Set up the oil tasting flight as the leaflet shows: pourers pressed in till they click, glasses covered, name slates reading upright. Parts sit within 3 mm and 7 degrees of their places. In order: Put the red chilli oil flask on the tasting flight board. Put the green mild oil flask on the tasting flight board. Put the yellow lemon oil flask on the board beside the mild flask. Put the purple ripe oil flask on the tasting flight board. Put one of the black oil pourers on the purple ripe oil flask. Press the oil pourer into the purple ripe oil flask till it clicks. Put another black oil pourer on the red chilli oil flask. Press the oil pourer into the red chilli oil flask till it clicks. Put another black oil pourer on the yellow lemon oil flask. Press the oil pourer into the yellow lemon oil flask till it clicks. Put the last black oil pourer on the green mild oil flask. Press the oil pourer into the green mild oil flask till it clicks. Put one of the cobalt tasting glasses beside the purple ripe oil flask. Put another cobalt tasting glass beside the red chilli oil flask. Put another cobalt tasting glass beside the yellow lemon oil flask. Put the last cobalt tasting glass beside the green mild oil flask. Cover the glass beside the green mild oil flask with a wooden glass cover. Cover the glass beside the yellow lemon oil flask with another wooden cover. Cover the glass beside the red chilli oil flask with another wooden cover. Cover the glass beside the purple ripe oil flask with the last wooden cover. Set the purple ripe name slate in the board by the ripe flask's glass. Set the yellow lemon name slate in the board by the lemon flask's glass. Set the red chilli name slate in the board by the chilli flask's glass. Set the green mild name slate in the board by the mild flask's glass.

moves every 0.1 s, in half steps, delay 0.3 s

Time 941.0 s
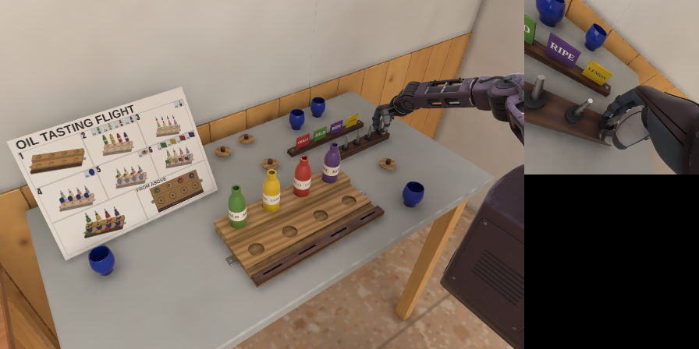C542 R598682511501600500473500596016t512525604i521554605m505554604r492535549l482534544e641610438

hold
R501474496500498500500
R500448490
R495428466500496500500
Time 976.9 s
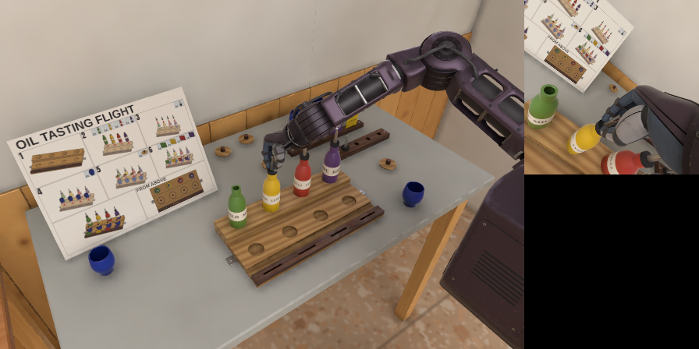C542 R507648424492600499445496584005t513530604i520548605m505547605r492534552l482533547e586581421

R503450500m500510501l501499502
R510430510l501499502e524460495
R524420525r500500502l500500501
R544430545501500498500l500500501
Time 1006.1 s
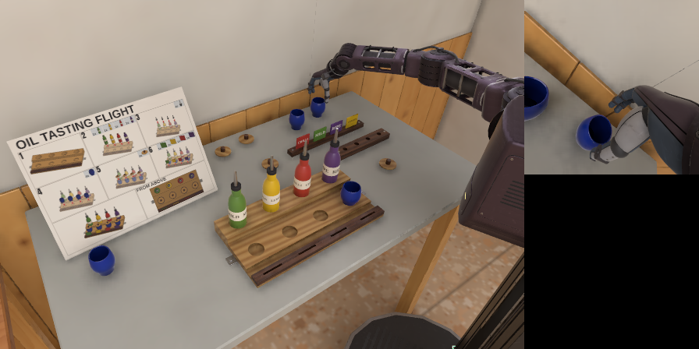C542 R551672548500600500445500584066t512500604i520579605m505578605r492534556l482533550e619618490

R501546493
R500544496
R501530497
R501512497
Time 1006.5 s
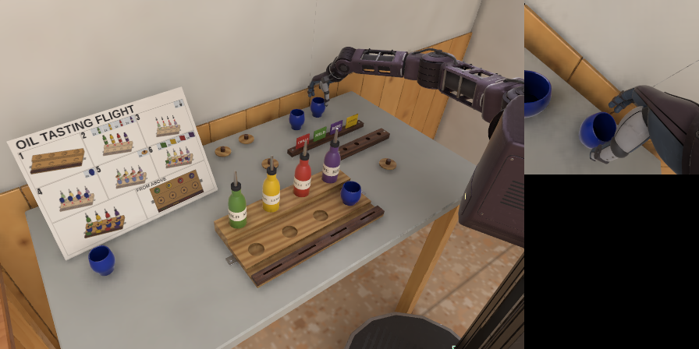C542 R551676548500600500445500584066t512500604i520579605m505578605r492534556l482533550e619619490

hold
hold
hold
hold
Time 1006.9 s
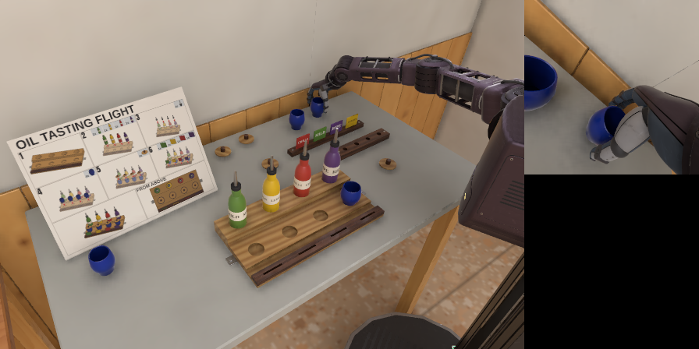C542 R551681548500600500445500584066t512500604i520579605m505578605r492534556l482533550e617623489

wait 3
Rt500512500i500488500m500488500
hold
Rt500504500i500499500m500497500
Rt500506500i499499500m500498499r500500499l500500499
Rt501511500i499497500m500496499r500500497l500500498
Rt501515498i499492499m500493498l501500498
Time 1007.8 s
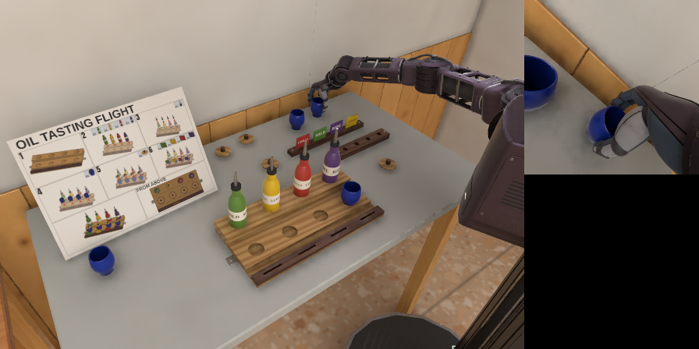C542 R551681548500600500445500584047t512509604i520569606m505569606r492534556l482533550e617623489

Rl501500498
Rt500513498i500493499m500492499r500500498l501500498
R500484496t500513498r500500498
R500460496500498500500m500492499r500500498l500500498
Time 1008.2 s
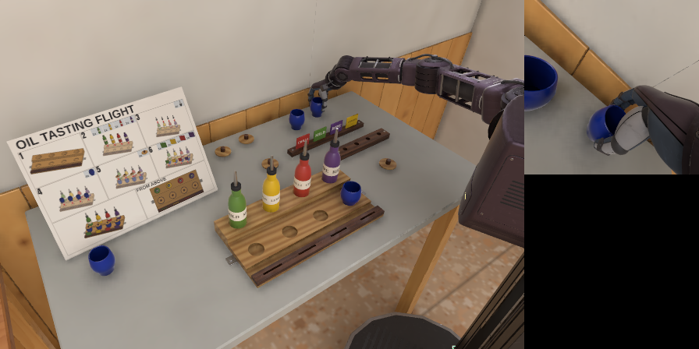C542 R551681548500600500445500584045t513512605i520569605m505569605r492534553l482533548e617623489

R500430491500496500500r500500498l500500498e519464510
R501404484500494500500e525452514
R499396464500494500500r500500498l500501498e534454514
R495398444500492500500e540458511
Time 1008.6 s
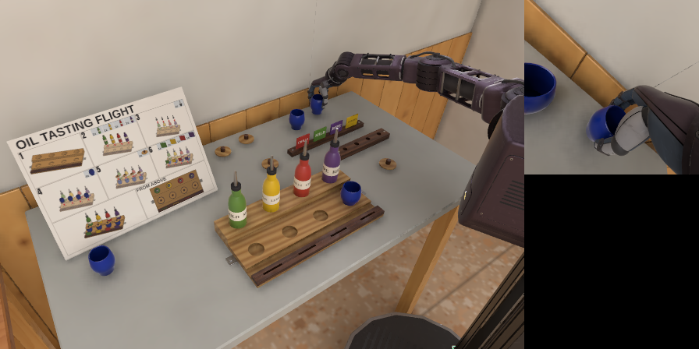C542 R551677547500600500445500583044t513512604i520569605m505569605r492533551l483533546e618621489

R495410426500490500500e539464509
R494422411500490500500r500501499l500501499e535468507
R492432403500490500500
R492438398499490498500
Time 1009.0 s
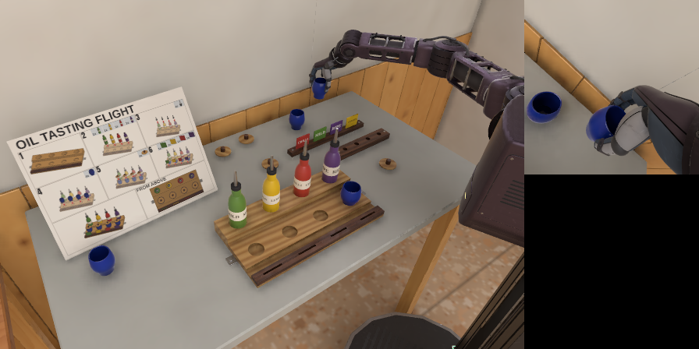C542 R550657540500600500441500580044t513512604i520569605m505569605r492533549l482534544e625612492

R490442395497490499500
R491446392497488499500r499501499e506466499
R490450390497488499500e501448497
R491452387500488500500e493440495
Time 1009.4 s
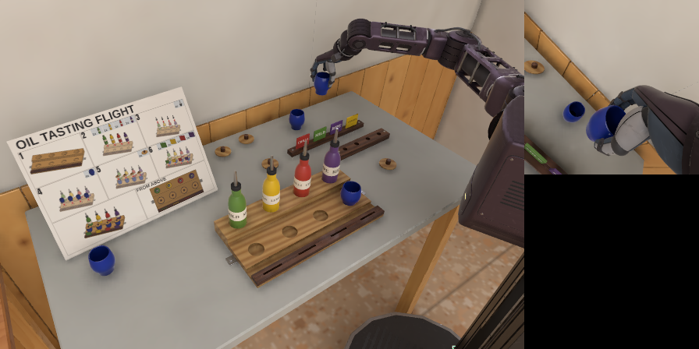C542 R549643520500600501435499576044t513512604i520569605m505569605r492534548l482534543e631607493

R491456387499488498500e489440492
R489456388497488499500e485432488
R489458388497488499500e477430482
R490460386499488498500e472424476
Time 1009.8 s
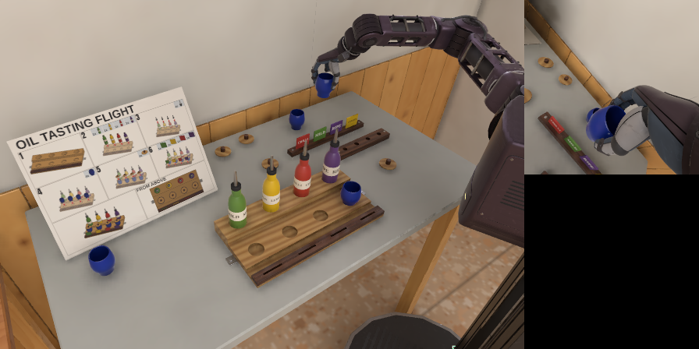C542 R547634499500600501429499571044t513512604i520569605m505569605r491535547l482535543e631598492

R492464385499486498500e468420469
R491468383500486500500e466414461
R491474383500488500500e463412451
R490478381500488500500e458412441
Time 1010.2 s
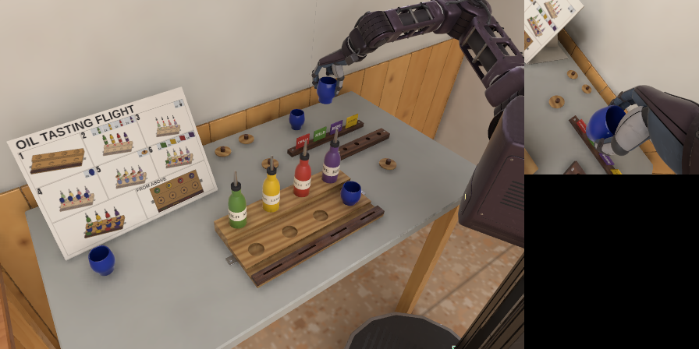C542 R544626477500600500424500565044t513512604i520569605m505569605r491535547l482535543e626584489

R490484381499488498500e454430443
R491494383499488498500e448452448
R491510387498488501500e438472451
R489532393498488501500e430486453
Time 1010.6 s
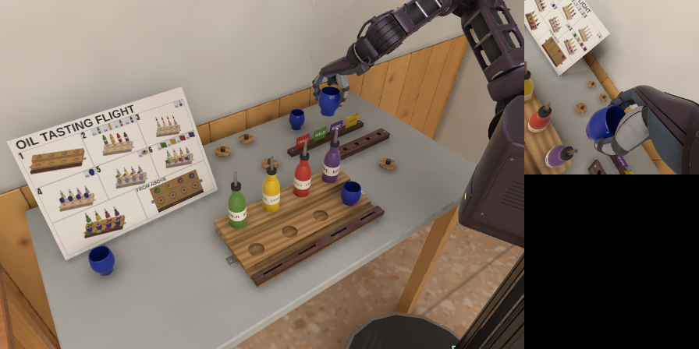C542 R542621453500600501418499558044t513512604i520569605m505569605r491535547l482535543e618566479

R491556405500488500500
R493578422500490500500
R495598444498490501500
R497608463497490499500
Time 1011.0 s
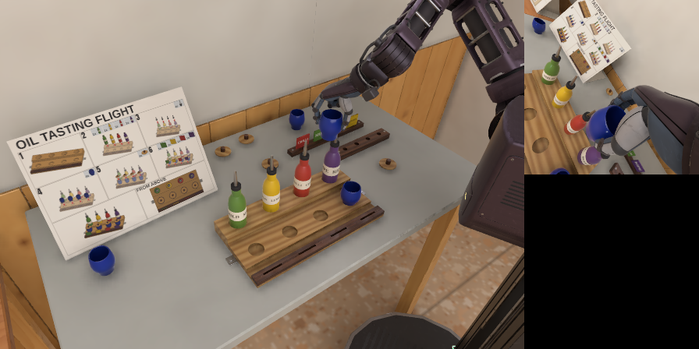C542 R540625431500600500414500551044t513512604i520569605m505569605r491535547l482535543e606559469

R500614478500490500500e437566492
R500614487500490500500e444572496
R502610490500492500500e452576498
R502602495498494501500e463584506
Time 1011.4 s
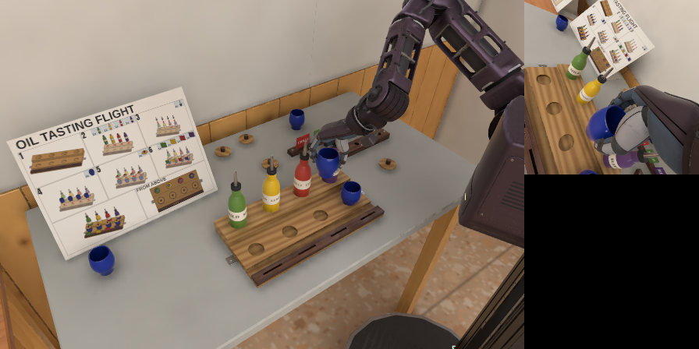C542 R539645421500600500411500545044t513512604i520569605m505569605r491535547l482535543e590566464

R501592497500494500500e472586508
R502572499
R502548499501498502500
R501522497
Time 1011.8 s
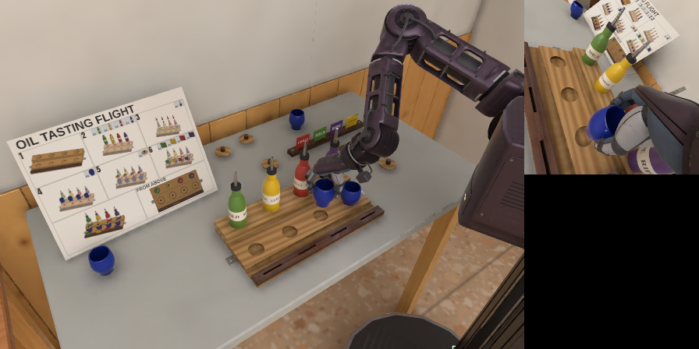C542 R539667420500600500408501540044t513512604i520569605m505569605r491535547l482535543e580582463

hold
hold
hold
R500502500504500498500
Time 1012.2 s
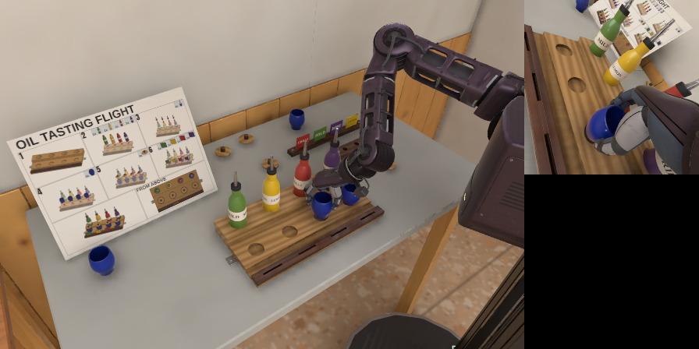C542 R539676420500600500408500538044t513512604i520569605m505569605r491535547l482535543e577593464

R500506500505500497500
R501512497
R501514497
R502514499
R502512499
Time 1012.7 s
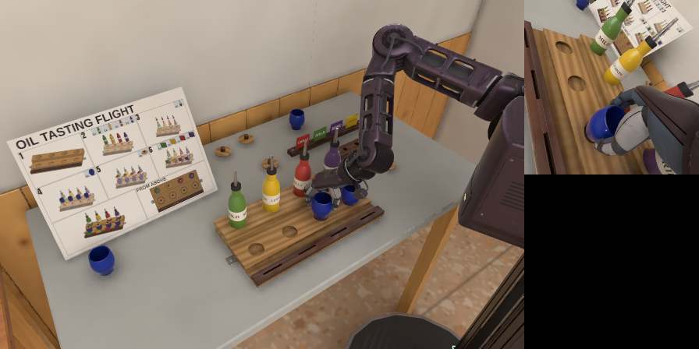C542 R539677420501600502408500538044t513512604i520569605m505569605r491535547l482535543e576593463

hold
hold
hold
Rt500507499i499497500m500496499
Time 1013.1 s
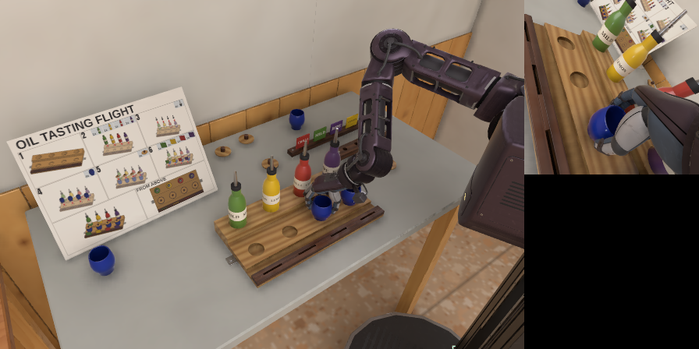C542 R539679420501600502408500538044t513512604i520569605m505569605r491535547l482535543e576595463

Rt501500500i500500501m500499500
R499490498t500498500i500502500m500502500
R499478498t500496500i500504500m500504500
R501460497t500489500i500510499m500511500r500500501l500500501e508462503
R501442497t500490500i500508500m500508500l501498502e513448500
R501418497500502500500t500493500r500499505l500499504e523430501
R500402500t500498500r500499504l500499503e534422505
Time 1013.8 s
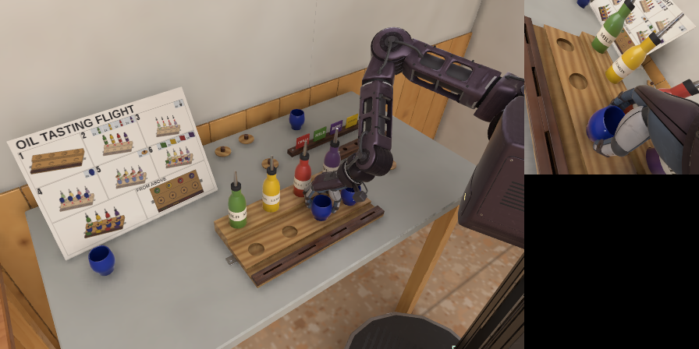C542 R539677420501600502408500538049t513509604i520571605m505571605r491535547l482535543e576594463

R502390504500504500500e544412502
R505386509500506500500r500500502l500500501
R510390520500506500500l501500501
R512396536500506500500r500500502l501500501
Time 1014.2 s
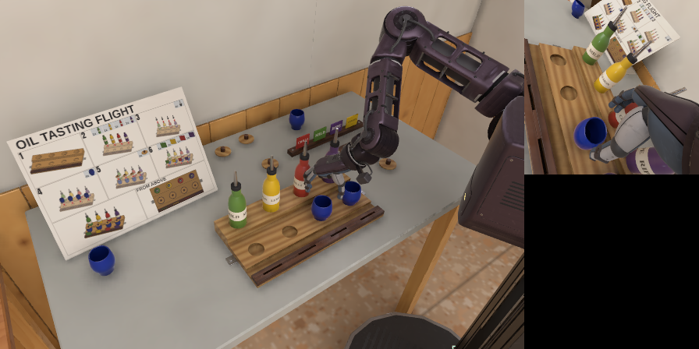C542 R539662420501600502408500539067t513499604i520579605m505579605r491534551l482533546e581581464

R518416561499506498500r500500502l500500501
R523440583499506498500l500500501e596480549
R525468600500508500500l500500501
R522490608500508500500r500500501l500500501
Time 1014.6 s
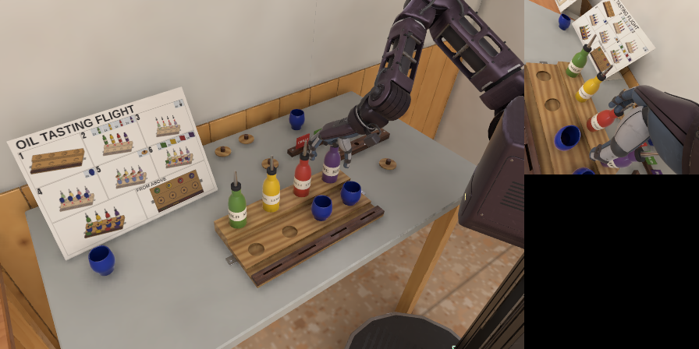C542 R541640425500600502410500543066t513500604i520579605m505579605r491534553l482533548e594566467

R517508611500508500500
R512516609502508499500l501500501e570538543
R507522609502508499500
R502528607501508502500e551558537
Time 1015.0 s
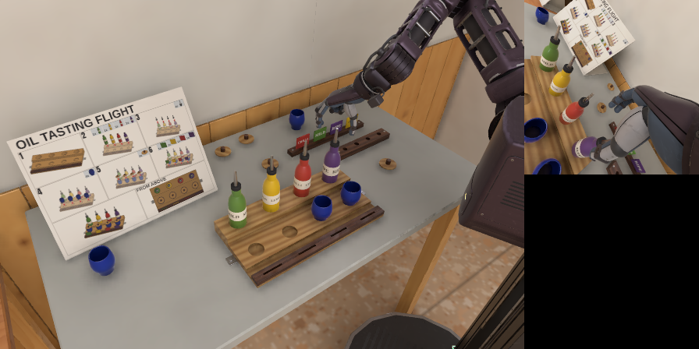C542 R546632444501600501412500547066t513500604i520579605m505579605r491534555l482533549e613566478

R496532608501508502500e539560532
R491536608500508500500e529558525
R486538607502508499500e517556520
R481538602503508501500e505544513
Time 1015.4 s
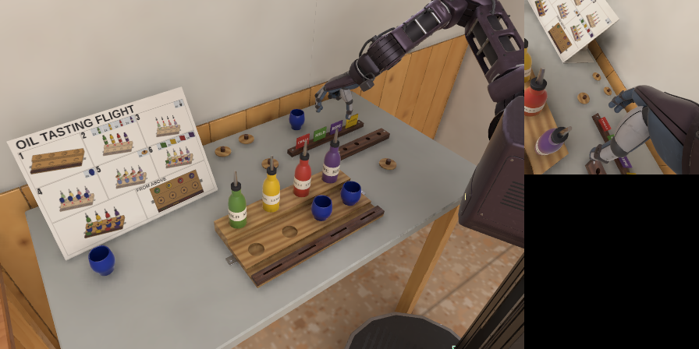C542 R548636467501600500414500552066t513500604i520579605m505579605r491534556l482533550e626576486

R478540600501508502500e493532508
R473542600501506502500e479526504
R468544598501506502500
R462544596501506502500
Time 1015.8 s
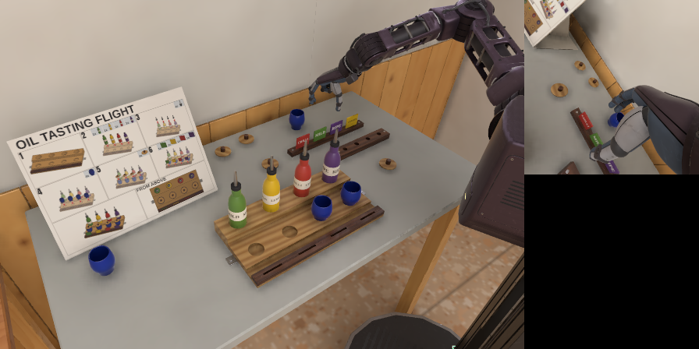C542 R545644489501600500417501556066t513500604i520579605m505579605r491534556l482533550e629586490

R458546592501506502500
R455550587501506502500
R458558576501506502500
R465560559
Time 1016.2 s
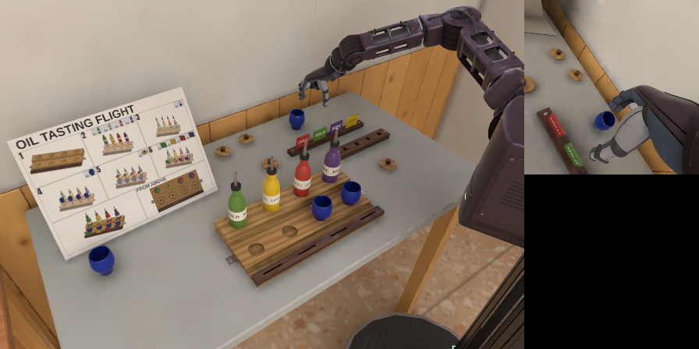C542 R540653510501600500420501560066t513500604i520579605m505579605r491534556l482533550e623592491

R478556532501504502500
R489546508
R494526497
hold
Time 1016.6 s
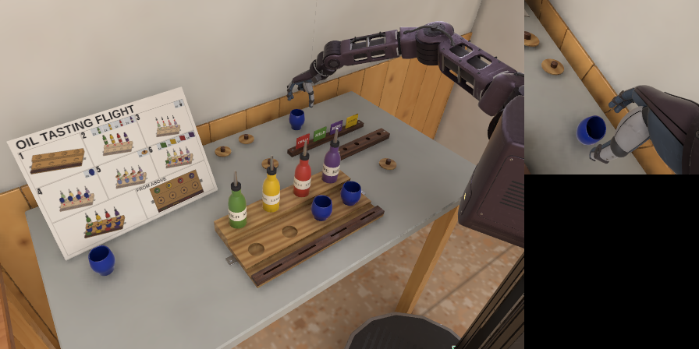C542 R532665526501600499422501563066t513500604i520579605m505579605r491534556l482533550e610602489

R498500496
hold
hold
R502520495e495506498
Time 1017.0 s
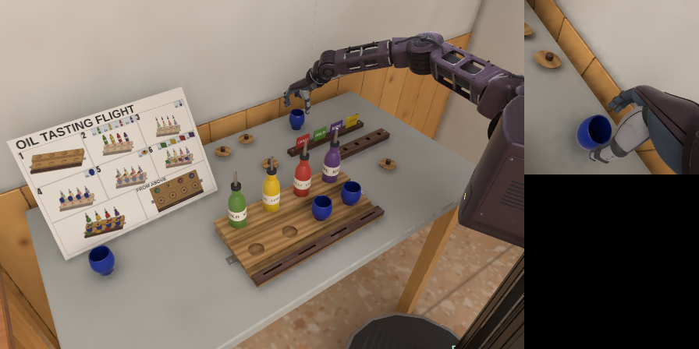C542 R531671528501600499423501564066t513500604i520579605m505579605r491534556l482533550e607606487

R502542495503500501500e489518497
R502550495e491526496
R501542497e491528496
R502522499e494514497
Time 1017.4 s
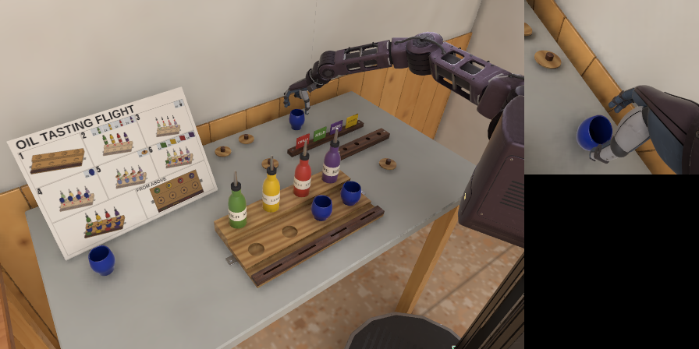C542 R531673528500600500423501564066t513500604i520579605m505579605r491534556l482533550e607607487

R501506497
hold
hold
hold
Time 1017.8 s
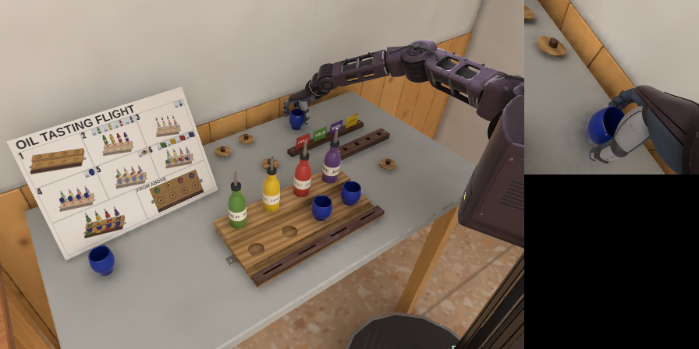C542 R531681528500600500423500564066t513500604i520579605m505579605r491534556l482533550e605611486

Rt500512500i500488500m500488500
hold
Rt500502500i500499500m500499500
Rt500506500i500499500m500498500r500500499l500500499
Rt500511499i499497500m500496499r500500497l500500498
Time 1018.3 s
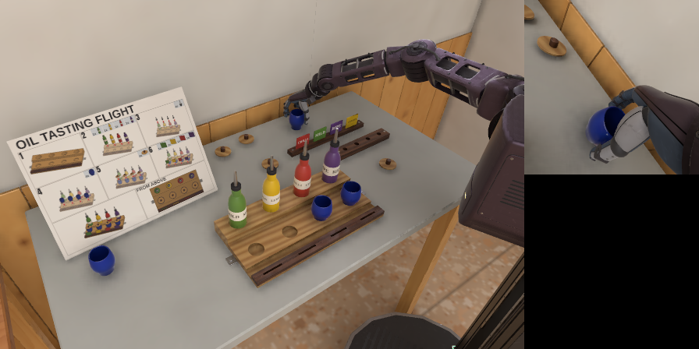C542 R531681528500600501423500564062t513502605i520576606m505576605r491534556l482533550e605611486

Rt501515499i499492500m500492499
Rt501513498i499492499m500492498l501500498
Rt501513498m500492499r500500498l501500498
R501486497r500500498
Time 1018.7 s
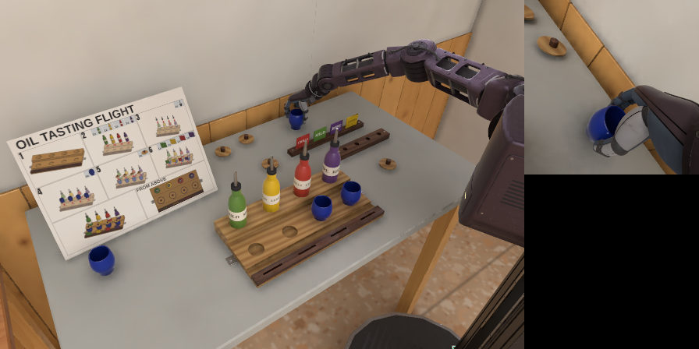C542 R531681528500600501423500564047t513511605i520570606m505570605r491534555l482533549e605611486

R501462497r500500498l500500498
R501434493500498500500r500500498l500500498
R501408484500496500500
R499398469r500500498l500501498
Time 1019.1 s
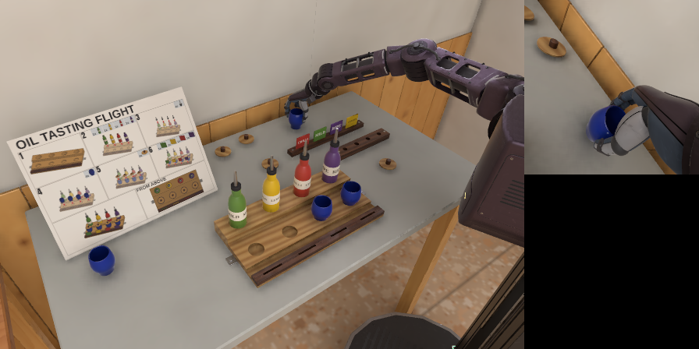C542 R531680528500600501423500564045t513511604i520568605m506569605r492534552l483533546e605611486

R498400449500496500500e530436505
R495410430500496500500e525438500
R492420416499496498500i500494500r500501499l500501499e516444496
R491430405499494498500e512450494
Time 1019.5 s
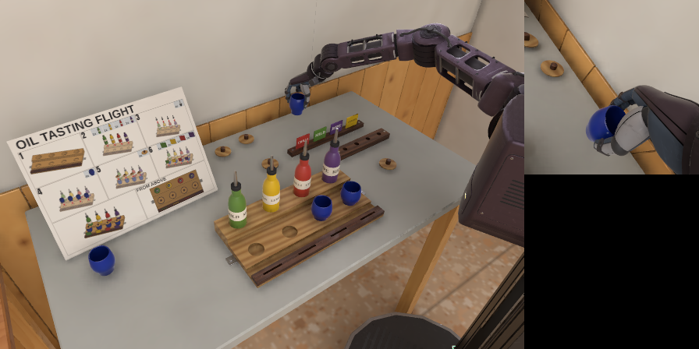C542 R530662524500600501422499562045t513511604i520568605m506569605r492534549l482534544e610601488

R491438401
R491442396498494501500
R490446395498494501500t500514498r500501499
R490448395499494498500e486460482
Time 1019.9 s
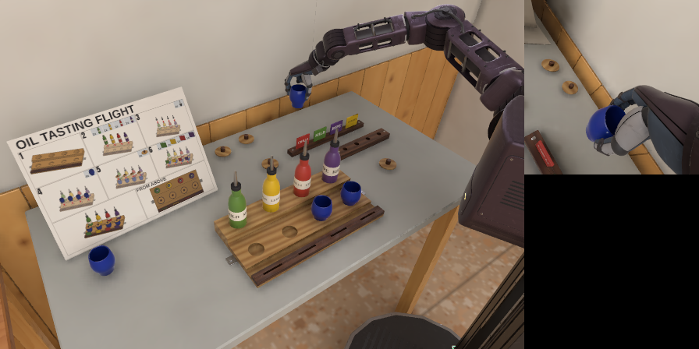C542 R529647507500600501419499559045t513511604i520569606m506569605r492534548l482535543e614590488

R490452395499494498500e480458479
R488454391499494498500e476460476
R491456392500494500500e474462473
R491460392500494500500e471464470
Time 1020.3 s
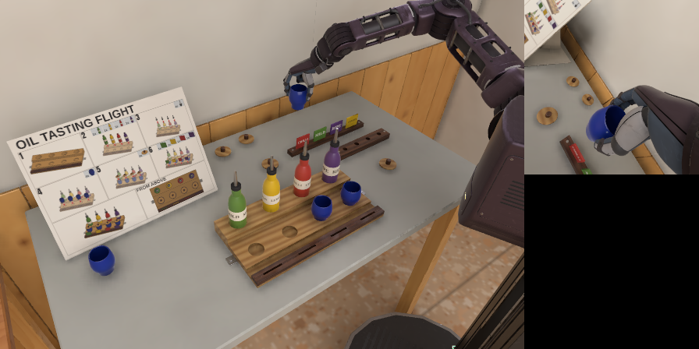C542 R527636487500600501417500556045t513511604i520569606m506569605r492535547l482535543e613582485

R490462390500494500500e466464466
R489464388499494498500e462464461
R491468387499494498500e460466458
R490472386500494500500e458468454
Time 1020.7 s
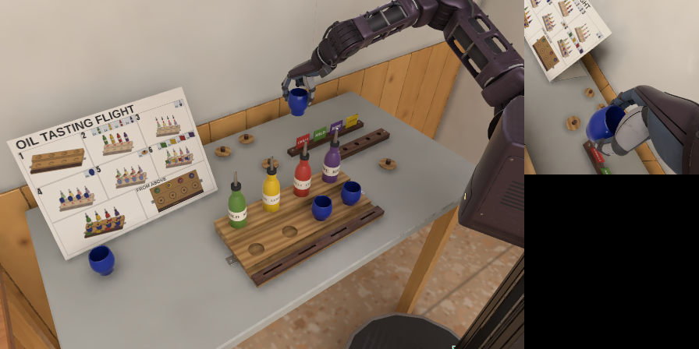C542 R524628466500600501415499553045t512511604i520569606m506569605r492535547l482535543e608574480

R491478387500494500500e457470448
R490486386498494501500e454474443
R490496386498492501500e452478439
R489516388500492500500e450482434
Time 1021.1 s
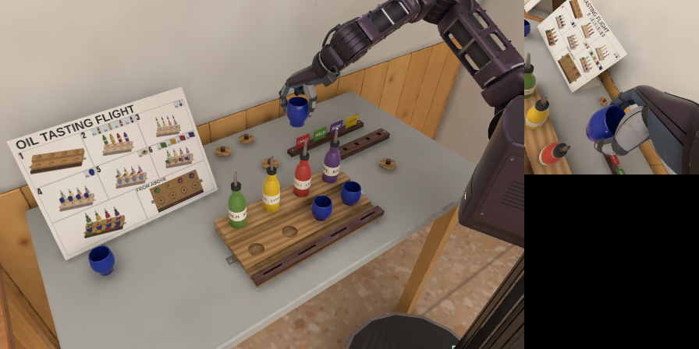C542 R522622443500600501413500549045t512511604i520569606m506569605r492535547l482535543e599567471

R490536395500494500500e445494434
R492562412500496500500e444514444
R493582431500494500500e446532458
R496598453500494500500e449546470
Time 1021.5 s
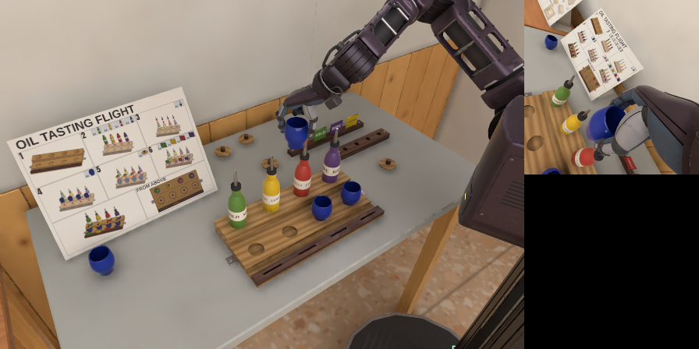C542 R520623421500600501411500545045t512511604i520569606m506569605r492535547l482535543e589562459

R498608470498494501500e454556481
R500610482498496501500e458562488
R502610490500496500500e461572495
R502606495500496500500e466578500
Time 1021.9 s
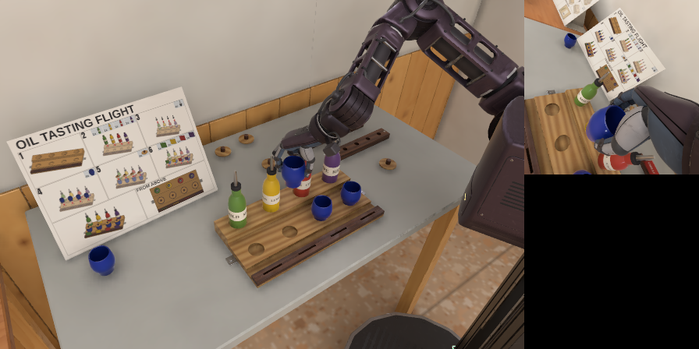C542 R518640408500600501409500542045t512511604i520569606m506569605r492535547l482535543e578567449

R501602497500496500500e472590508
R501586497e481592516
R502572499500498500500e488576511
R502546499e493538499
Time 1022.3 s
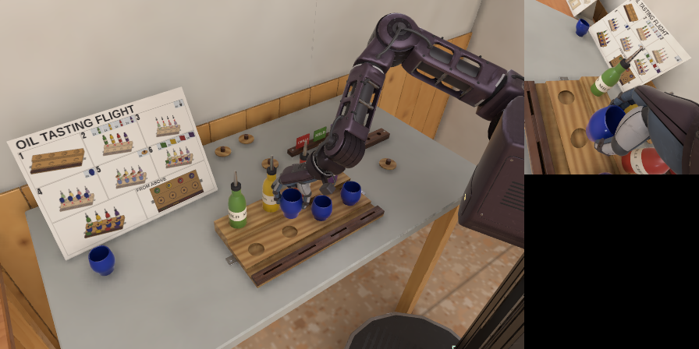C542 R518663406500600500408500539045t512511604i520569606m506569605r492535547l482535543e570582448

R501520497e496514497
Rt502513498i499493499m499492498r500501499e499502498
R502498499
hold
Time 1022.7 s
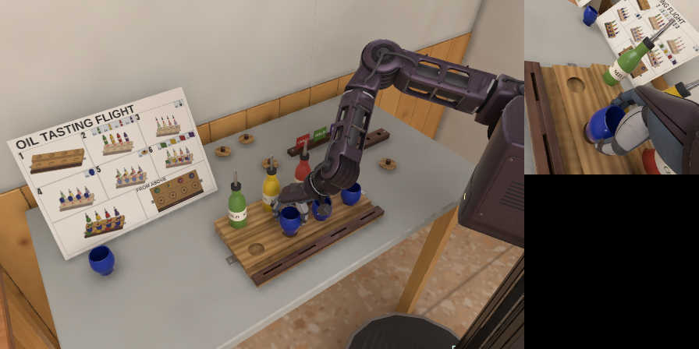C542 R518676407501600500407500538045t512511604i520569606m506569605r492535547l482535543e567596449

hold
hold
R500502500499500498500t500514499m500494499
R500506500498500496500
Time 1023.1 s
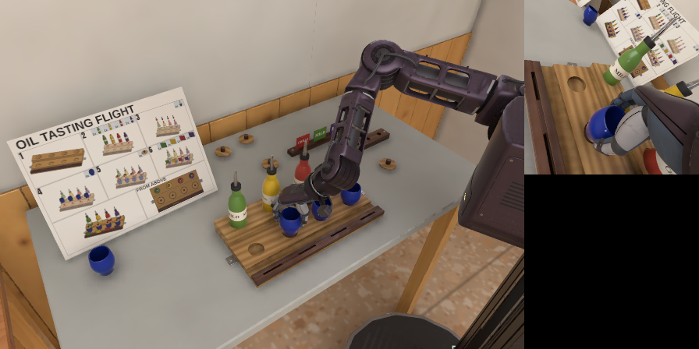C542 R518676406500600500408500538045t514511604i520568605m505568605r492536547l482535543e567596449

R500512500
R500514500e501520506
R501512497e501530511
R501510497e502526508
R502506499e501514506
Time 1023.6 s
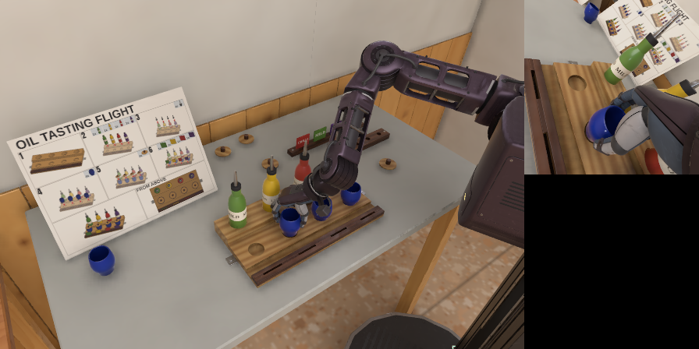C542 R518677407502600499408502538045t513511605i520568605m505568605r492536547l482535543e567597449

Rt499514498i500494500
hold
hold
hold
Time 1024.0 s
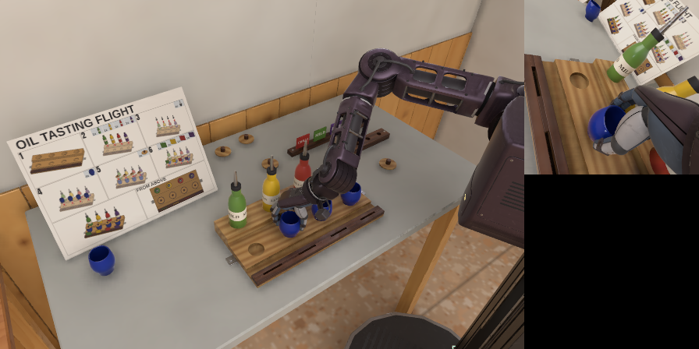C542 R518679407502600499408502538045t513511605i520568605m505568605r492536547l482535543e567602451

Rt500507500i500497500m500497500
R500500500t501500500i499500500m500499500
R500494500t500498500i500502500m500502500
R500484500t500496500i500505500m500504500
R502470499t500490500i500511500m500511500r500499501l500500501
